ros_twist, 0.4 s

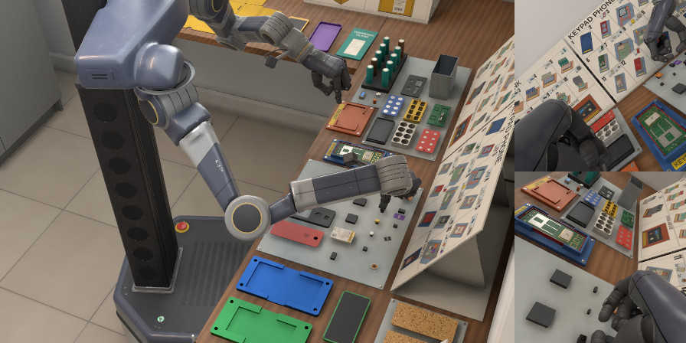R 553 -194 797, -13 7 -99, 41 91 1, 3, tips 18 33 105, 18 59 107, 6 43 74, -10 40 65, -21 39 59. L 434 92 869, 34 -16 -93, -84 39 -37, 0, tips 21 -44 81, 18 -48 125, 6 -44 74, -10 -40 66, -22 -38 59. Base. Camera 439 -1351 1992, -11 72 -69, 99 10 -6

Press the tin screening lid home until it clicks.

right_twist: {linear: {x: 0.004, y: -0.025, z: 0.001}, angular: {x: 0.00, y: -0.02, z: -0.02}}
right_gripper: {position: 0.005}
right_thumb: {thumb_x: 0.000, thumb_y: -0.001, thumb_z: 0.003}
right_index: {index_x: 0.000, index_y: 0.006, index_z: 0.003}
right_middle: {middle_x: 0.000, middle_y: 0.000, middle_z: 0.000}
right_ring: {ring_x: 0.000, ring_y: 0.000, ring_z: 0.000}
right_little: {little_x: 0.000, little_y: 0.000, little_z: 0.000}
left_twist: {linear: {x: 0.128, y: -0.168, z: -0.081}, angular: {x: -0.20, y: -0.45, z: 0.04}}
left_gripper: {position: 0.000}
left_thumb: {thumb_x: 0.000, thumb_y: 0.000, thumb_z: 0.000}
left_index: {index_x: 0.000, index_y: 0.000, index_z: 0.000}
left_middle: {middle_x: 0.000, middle_y: 0.000, middle_z: 0.000}
left_ring: {ring_x: 0.000, ring_y: 0.000, ring_z: 0.000}
left_little: {little_x: 0.000, little_y: 0.000, little_z: 0.000}
cmd_vel: {linear: {x: 0.000, y: 0.000}, angular: {z: 0.000}}
